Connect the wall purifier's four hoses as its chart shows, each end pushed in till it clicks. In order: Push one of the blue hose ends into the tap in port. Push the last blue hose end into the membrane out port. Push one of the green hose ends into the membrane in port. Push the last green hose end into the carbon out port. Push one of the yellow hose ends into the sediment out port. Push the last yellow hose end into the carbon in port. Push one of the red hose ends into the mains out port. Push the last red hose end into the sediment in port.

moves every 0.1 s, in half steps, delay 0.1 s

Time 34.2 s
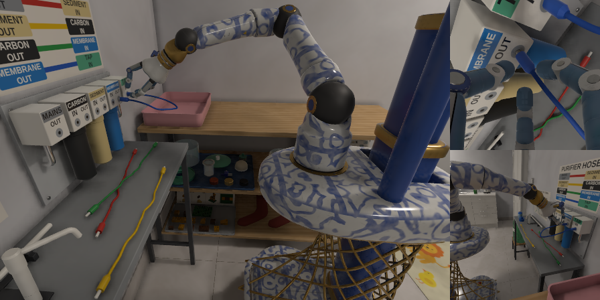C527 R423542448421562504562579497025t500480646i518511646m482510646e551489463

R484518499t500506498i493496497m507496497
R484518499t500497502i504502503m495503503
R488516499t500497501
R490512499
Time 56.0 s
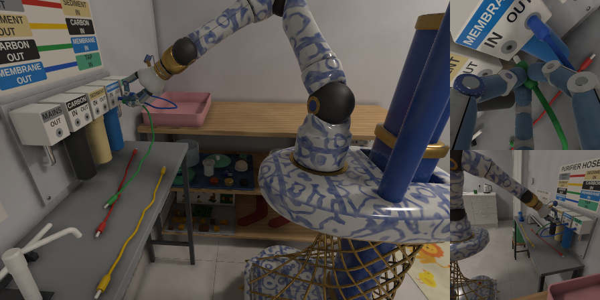C527 R422547437420559509560578519006t500493645i512505646m488505646e545474447

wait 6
Rm522496488
hold
hold
hold
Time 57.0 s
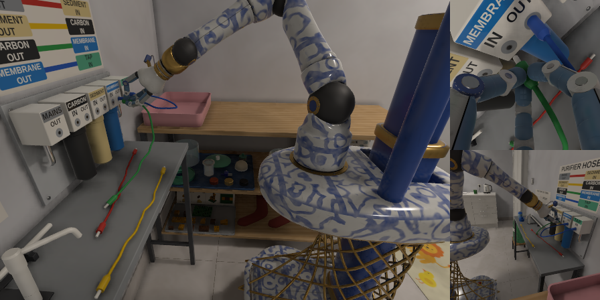C527 R422547437420559509560578519006t500493645i512505646m488505646e545474447

hold
Rm522496487
hold
hold
Ri478496487
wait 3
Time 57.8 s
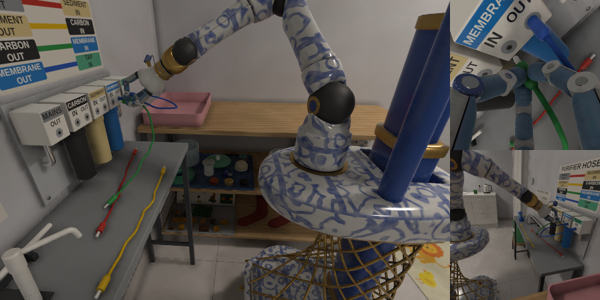C527 R422547437420559509560578519006t500493644i512505646m488505646e545474447

hold
hold
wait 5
R494502500500500498500t500504499i475493485m525494485
R488502499i474493484m526493484
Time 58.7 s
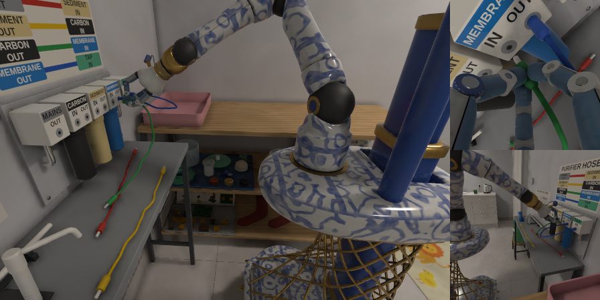C527 R422547437420559509560578519006t500493644i512505646m488505646e545474447

R486502499500500498500t500504498i475493484m526494484
R486502499500502498500
R486500499500502498500
R486498499
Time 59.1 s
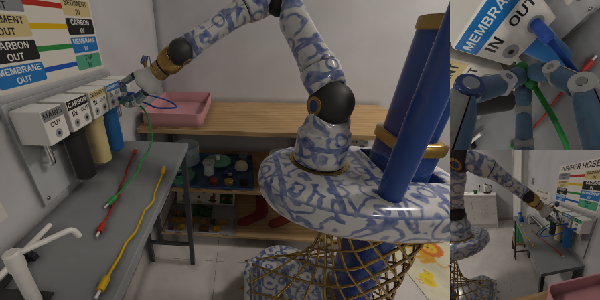C527 R420547437421560510561577518005t500493645i512505646m488505646e542475445

R488498501
R488500501
R488500501i474493484
R490500499
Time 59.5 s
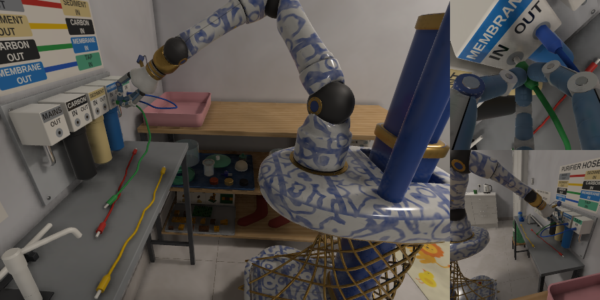C527 R417547437421561510562577518005t500493644i512505646m488505646e539475445

Rt500503499
R496500502
hold
hold
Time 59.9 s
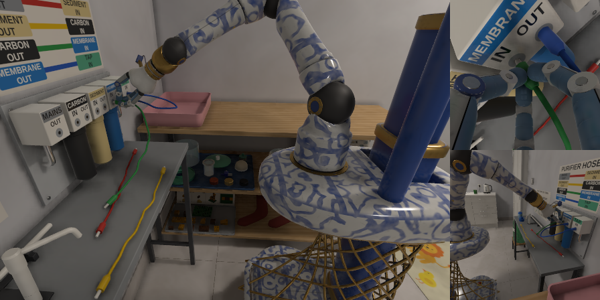C527 R416547437421561510562577518005t500494644i512505646m488505646e539476445

Rm526493483
R496500500t500505498i470491479m530491479
R494500500i469490478m531490478
Ri470491479m530491479
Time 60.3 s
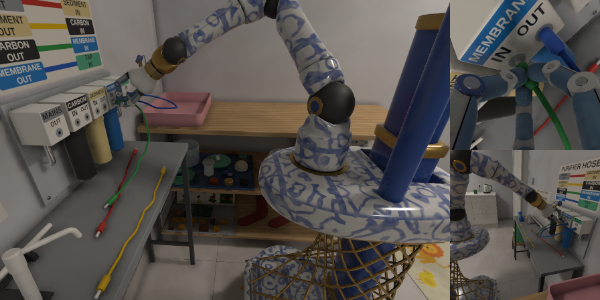C527 R416547437421561510562577518005t500494644i512505646m488505646e539476445

R492500502
R492502502
R492502500
R490502499
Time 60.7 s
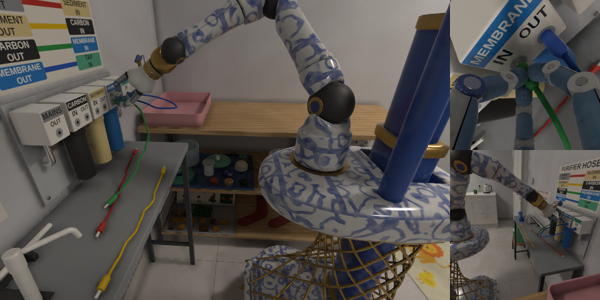C527 R415547437421561510562577518005t500494645i512505646m488505646e538476445

R490502501
R488502501
R486502501
R486502501
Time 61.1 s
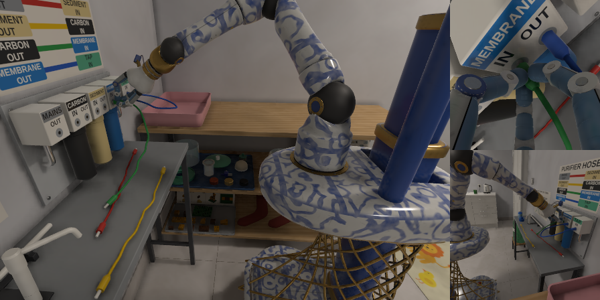C527 R415547437421561510562577518005t500495644i511506646m488506646e537476445

R484502501i470491478
R486502501
R490502501t500503498
R492502502
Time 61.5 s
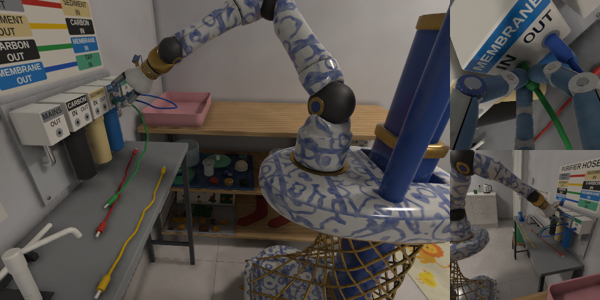C527 R413547437421561510562577518005t500495644i511506645m488506646e536477445

R496502502i470490479
R500502500m531491478
R504500500
R506500500
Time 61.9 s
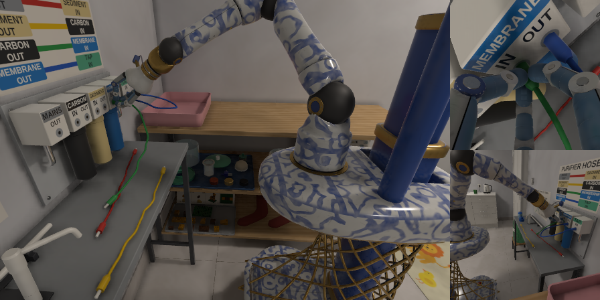C527 R414547437421561510562577518005t500494644i511505645m488506646e537477445

hold
hold
Rt500503498i476493485m523490485
R506498500t500501500i491498496m509498496
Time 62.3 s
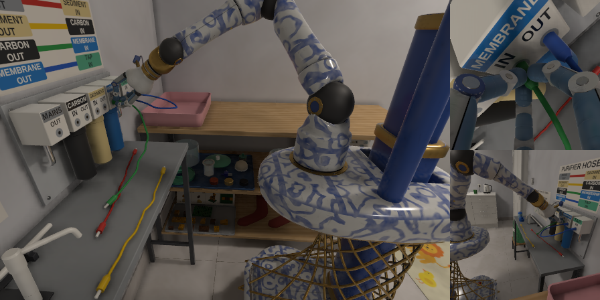C527 R414548437421561510561577518005t500494644i512505645m488505646e537476445

R508498500t500499500i500501500m500501500
R510496501i500501500m500501500e508500504
R516492497500498498500t500499499i500501499m500501499
R522488491500494498500t500498500i501501500m500501500
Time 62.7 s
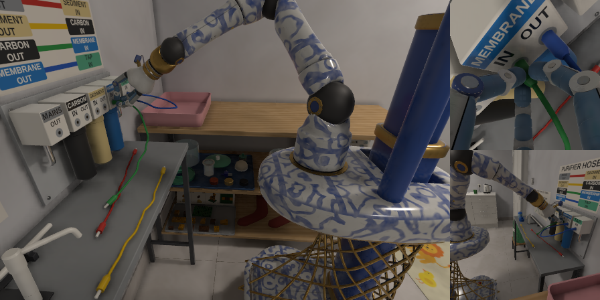C527 R415547437421561510561577518008t500492645i513505646m486505646e538476445

R532486468498486494500t500493501i505503500m496503500
R539490442499478490500t500489502i507505501m494505501
R537512414499468486500t500489502i505504501e515510523
R529540397499458482500i503503501
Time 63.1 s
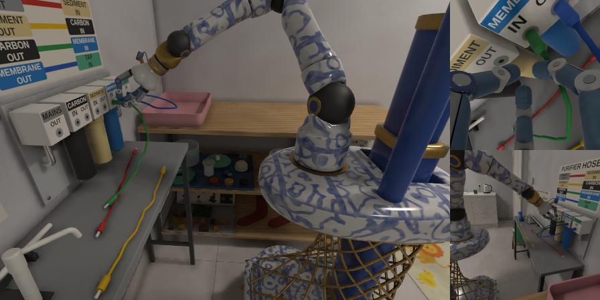C527 R422545428424565501563574526020t500484646i517509646m483508646e543472443

R519564399497452480500
R511580402497450478500t500498500
R505594410497448478500m500501500
R502600418497448478500
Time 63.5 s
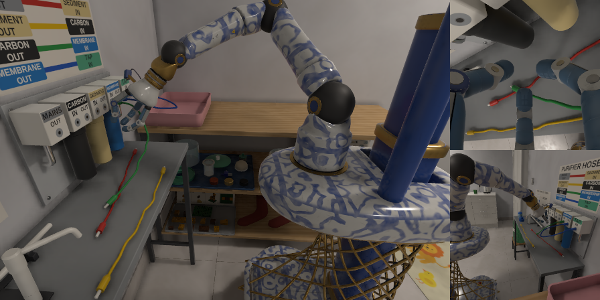C527 R426559407438575476561565546027t500478646i519510646m481510647e538485454

R502606424497452478500
R500606428499454480500
R499594442499462484500
R500574460499472488500
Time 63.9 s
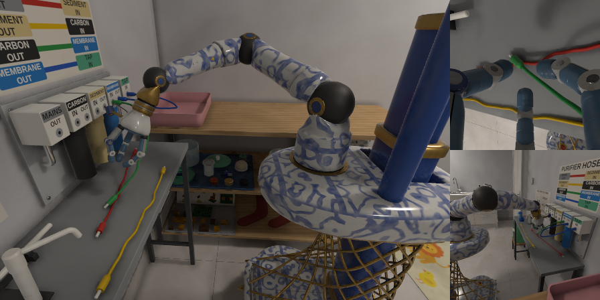C527 R427581391461582457550558564028t500478646i519510646m481511647e522509459

R501546478500484494500
R501522490500494498500
R500508498
R500502500500500500500
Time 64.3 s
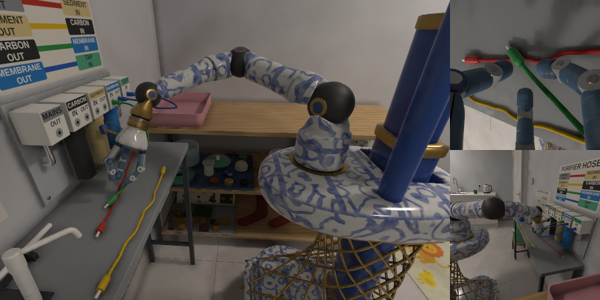C527 R428589387469583453546556569028t500478646i519510646m481511647e515519457

hold
hold
hold
R495506490502500498500
R491514476506500496500
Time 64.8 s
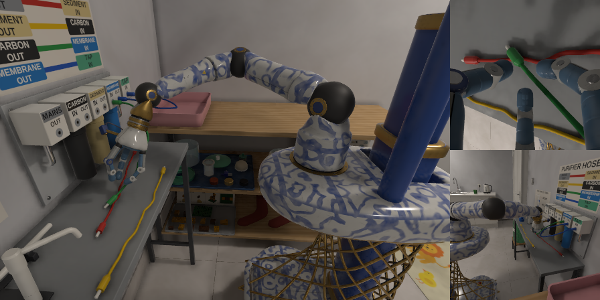C527 R427590387470583453546556569028t500478646i519510646m481511647e515520457

R488524465508500496500
R486528463508502496500
R488528467508502494500
R491528476508502494500
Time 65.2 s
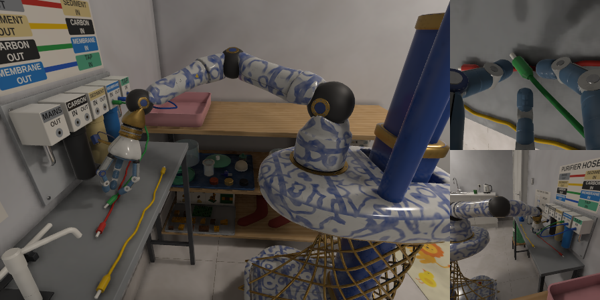C527 R425595380472586458548550572028t500478646i519510646m481511647e509519451

R495522486
R498516494504500500500
R500506498502500500500
hold
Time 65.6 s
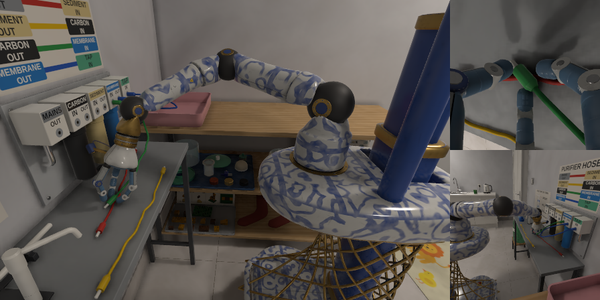C527 R424599377474588461549547573028t500478646i519510646m481511647e504520446

R500500500
Rt500502500i498499500m502498500
Rt500504500i496498500m504497500
Rt500504500m504497500
Rt500504500i496498500m505498500
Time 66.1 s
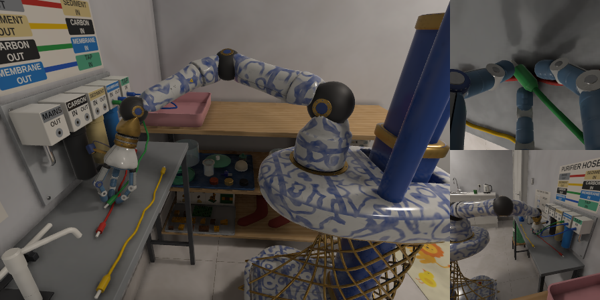C527 R424599377474588461549547573022t500480646i517509647m483509647e504520446

Rt500504500i496498500m505498500
Rt500504500i496498500m505498500
Rt500504500i499500500m501500500
Rt500504500i500500499m500500499
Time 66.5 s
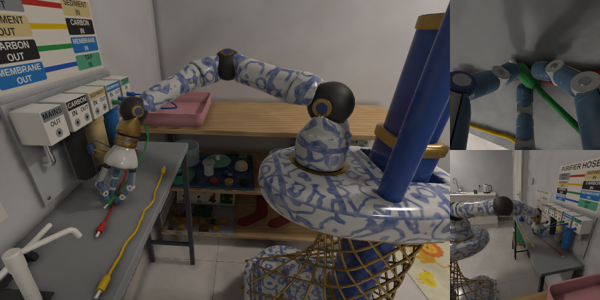C527 R424599377474588461549547573015t500485646i514508647m487507648e504520446

Rt500504500
Rt500504500
Rt500500499i498500499m502499499
Rt500504498i492496497m508495496
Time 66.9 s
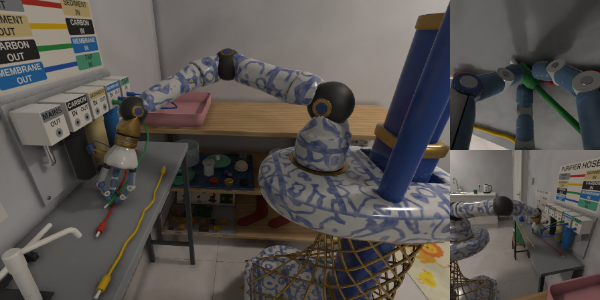C527 R424599377474588461549547573013t500489647i515508646m486508647e504520446

Rt500508495i487493493m514492492
Rt500511494i483491491m517491490
R500498500
R500490500
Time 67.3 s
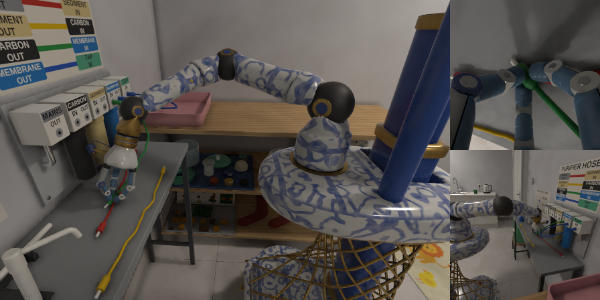C527 R424599377474588461549547573007t500492645i513506646m488505646e504520446

R500482500
R500476502m517494491
R502474502t500506497i484493491
R502474504
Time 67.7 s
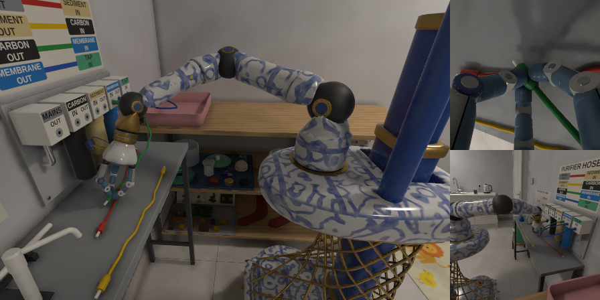C527 R424596377474588461549547573006t500494643i512506646m488505646e505518446

R504478506
R502486504
hold
hold
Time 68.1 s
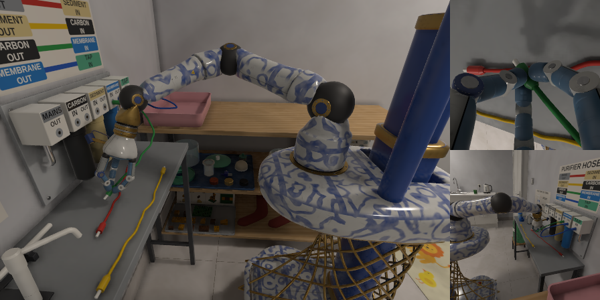C527 R425592378474588461549547573006t500493644i512506646m488505646e506516447

hold
Rt500505497i483494490m518495490
hold
R502496502
R508484506498506504500
R515466513496516508500
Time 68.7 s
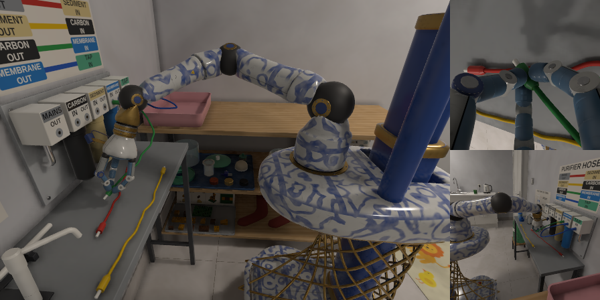C527 R424592378474588461549547573006t500493643i512506646m488505646e506516447

R523444523493528512500
R527430529493536516500
R528428530491540518500t500504498m519496490
R527432527491540518500e567400487
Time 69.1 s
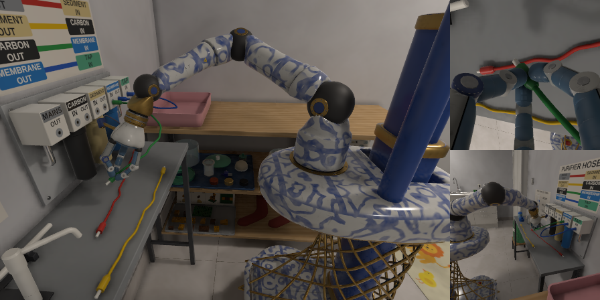C527 R427583382463585463556552564006t500493643i512506646m488505646e516503451

R521436527489540517500e564398465
R517436527489540517500t500504499i482494490e561394441
R513438527491540516500
R509438526491542516500
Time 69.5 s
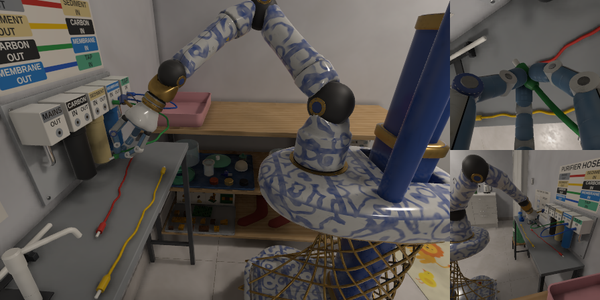C527 R432567389440575474565565539006t500493644i512506646m488506646e530480444

R499438528489542515500i482494489
R488438531489542517500
R472442533491542518500t500503498
R458452528493538518500
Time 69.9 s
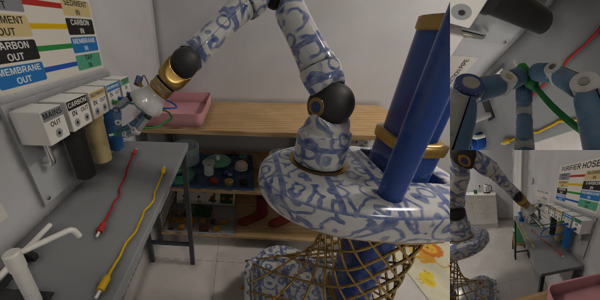C527 R432554395426566490565575515006t500494644i512506646m488506646e538471437

R453470520495530514500
R457488512495522510500t500503499m519496490
R468498506498514506500i482495490
R478500503500508506500
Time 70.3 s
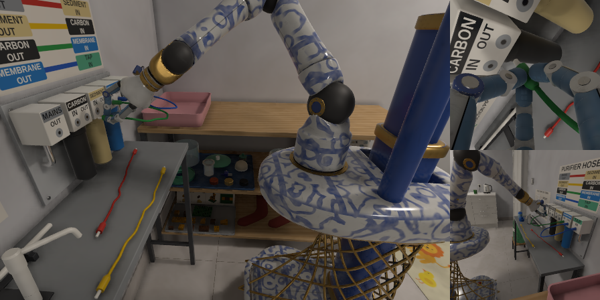C527 R423547400419559504559581498006t500493644i512506646m488506646e534473438

R490500501500504504500
R498500500t500502499
hold
hold
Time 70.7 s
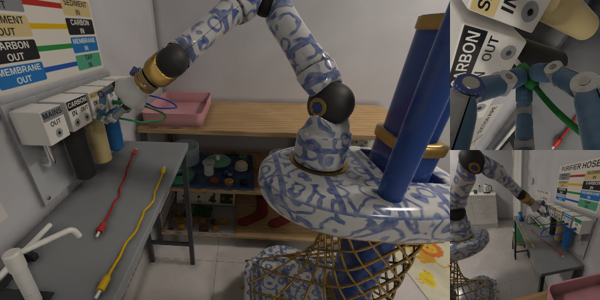C527 R420547401418557507557582495006t500494644i512507646m488506646e531475438

Rm520497489
hold
R500500500
hold
hold
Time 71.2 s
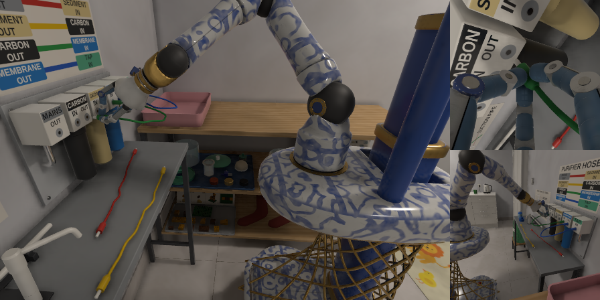C527 R420547401418557507557582495006t500493644i512507646m488506646e531475438

Rt500501499
Ri481495489
Rt500501500
hold
hold
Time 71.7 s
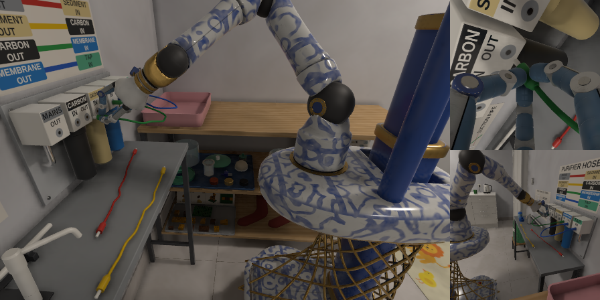C527 R420547401418557507557582495007t500493644i512507646m488506646e531475438

hold
hold
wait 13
R490500499t500502499i476493485m525494484
R482500499500500502500t500503499m526493484
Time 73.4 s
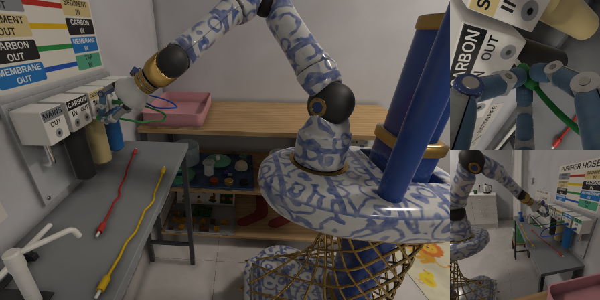C527 R420547401418557507557582495007t500493644i512507646m488506646e531475438

R480500501m525494485
R486498501i477494486m524495486
R488498499
R488500499
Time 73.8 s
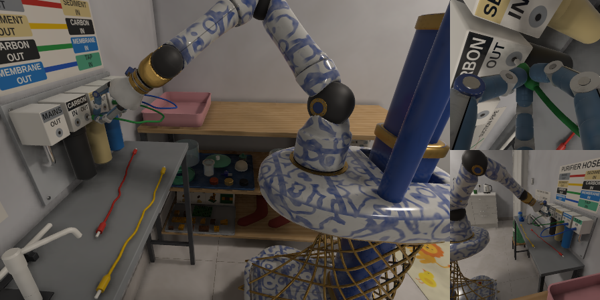C527 R416547401418556507556583495006t500494644i512507646m488506646e529477438

R488500501
R490500501
Rt500502499
hold
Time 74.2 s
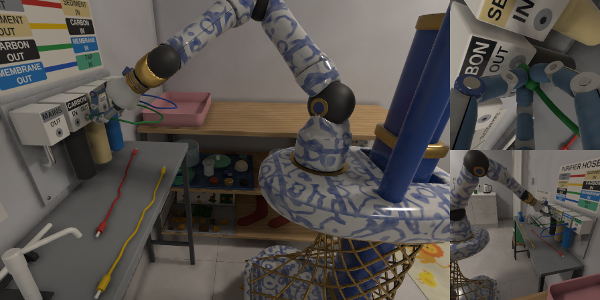C527 R414547401418556507556583495006t500494644i512507646m488507646e527477438

R496500502
Rt500501500
hold
Ri476493485
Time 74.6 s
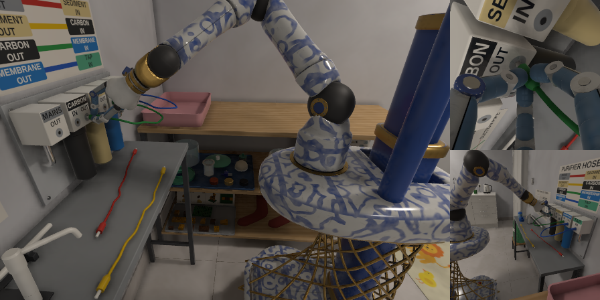C527 R414547401418556507556583495006t500494644i512507646m488507646e527478438

hold
Rm525495485
hold
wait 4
R498502500
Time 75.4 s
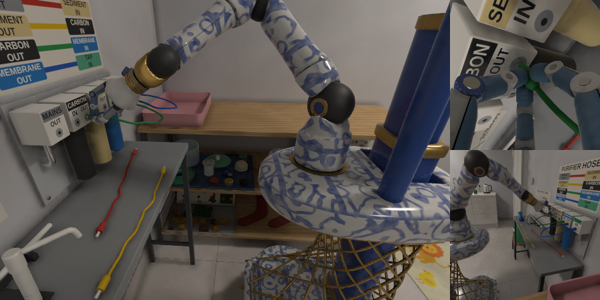C527 R414547401418556507556583495006t500494644i512507646m488506646e527478438

R496502500t500504498i471490479m529492480
R494502500m530491479
Rm529492480
R492502500i472491481m529492481
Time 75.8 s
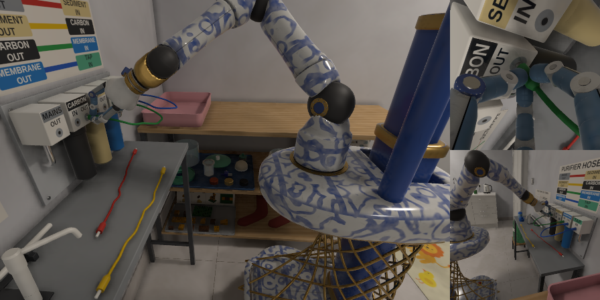C527 R413548401418556507556583495006t500494644i512507645m488506646e526478438

R490502501
R488502501
R488502501
R486502501
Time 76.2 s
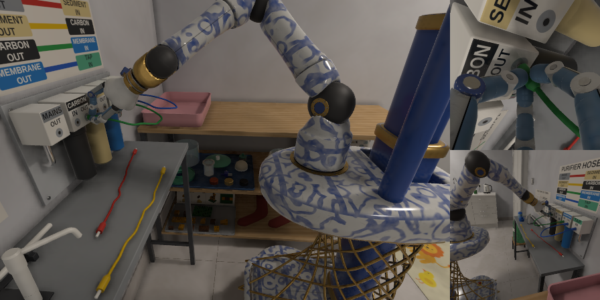C527 R413548401418556507556583495006t500495644i512508645m488507646e526478437

R486504501m529492480
R484504501t500502499
Rm529492480
hold
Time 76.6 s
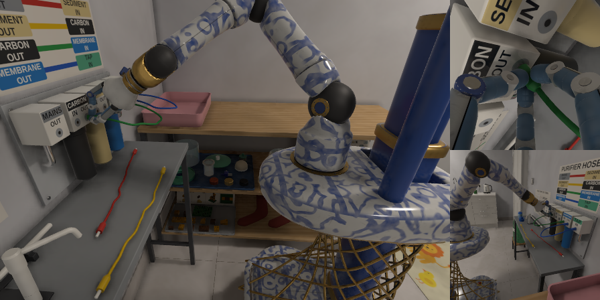C527 R412547401418556507556583495006t500495643i512508645m489507645e525478437

R490504501t500512492i477486485m523486484
R494502502
R498502500
R502502500m524488484
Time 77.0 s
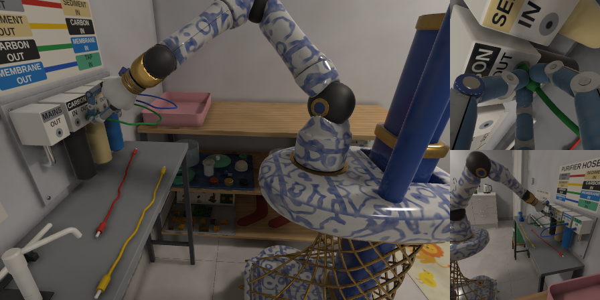C527 R412548401418556507556583495005t500495643i512507645m488506645e525479437

R506502500i477488485
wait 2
R504500500t500510494i482492489m519492489
R506500500t500503498i494497497m507497497
R508500498t500499500i501500500m499500500
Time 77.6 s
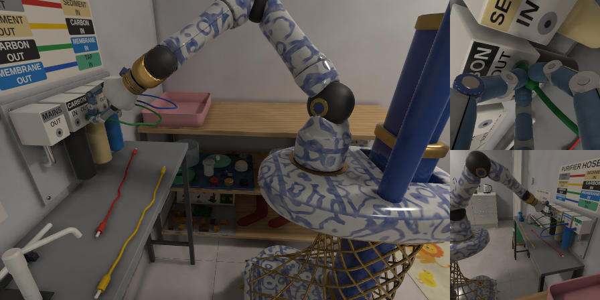C527 R412548401417556507556583495005t500494643i512505645m488505645e526478437

R510498499500502500500m500500499
R520488495500506500500m500501499e510488497
R533476490500512498500t500499500i500502500m499502500e519476485
R551472473498522498500t500493501i504504500m496504501
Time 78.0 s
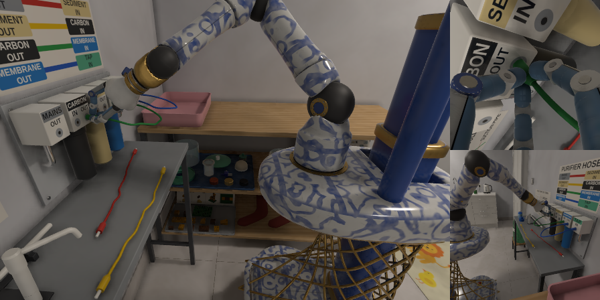C527 R414547400418556509556583494008t500493644i514505646m487505645e527477437

R566476455498532498500t500488502i506505501m494505501
R577502450498542496500t500489502i504504501
R577534454498548496500t500492502i503502501
R570560468496552496500m499502500
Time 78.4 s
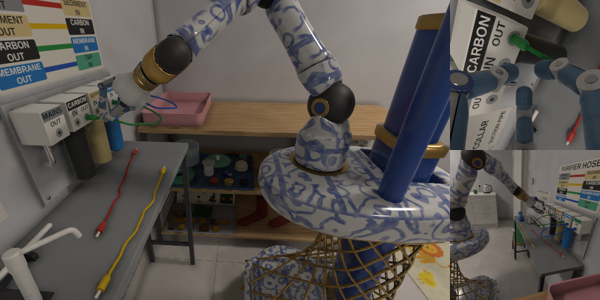C527 R428544393422558525554582481022t500482645i518510646m482509646e529470427

R563576479496554496500t500498501i501501500
R552586495496556494500
R542592506496558494500t500499500e414566459
R529596522496558494500e417576470
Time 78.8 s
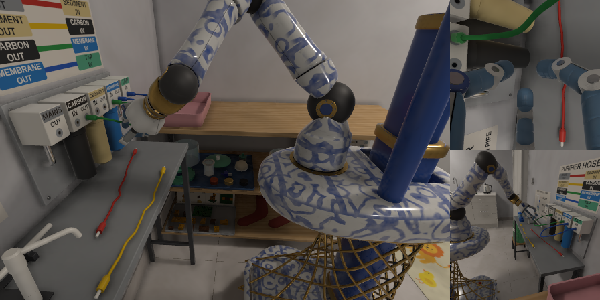C527 R440556390435560547547580463027t500479647i519511647m481511646e517475417

R518598533498556496500e427578478
R510600545498556496500e437582487
R505600548496554496500e446582495
R502590546496544496500e458576502
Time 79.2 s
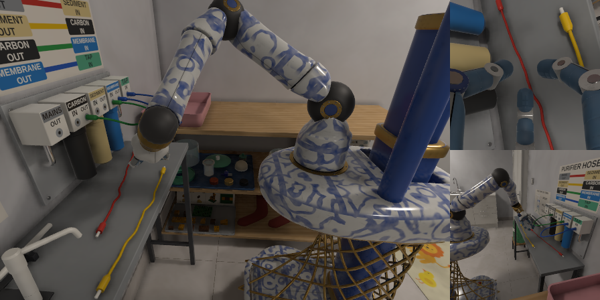C527 R447576395461563567530578445028t500478646i519511647m481511646e501491412

R500572536498532498500
R501546522498520500500
R500524508498510500500
R500508502
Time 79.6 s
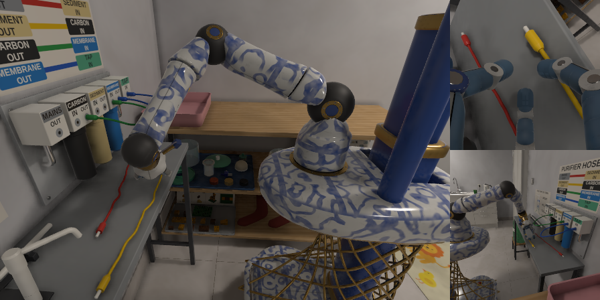C527 R448594404484565574514576436028t500478646i519511647m481511646e494504412

R500502500
R500500500500500500500
hold
R502500502
R503506512500502500500
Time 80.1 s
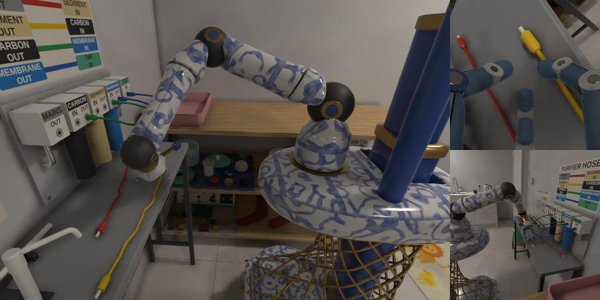C527 R448595405486565574513576436028t500478646i519511647m481511646e494505412

R507512524500504500500
R510518535500506500500
R512522539500506500500
R510524535500506500500
